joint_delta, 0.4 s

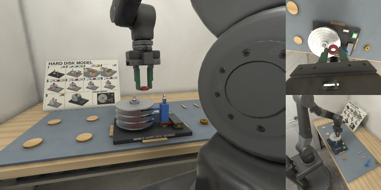R joints -10 24 103 0 53 7, 453 4 169, 0 -1 -100, 7 -100 1, 35. Torso joints 476. Base. Camera -23 175 261, 92 -32 -24, -34 -94 -3

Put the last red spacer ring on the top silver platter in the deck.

R445509502507488540490 B500500500
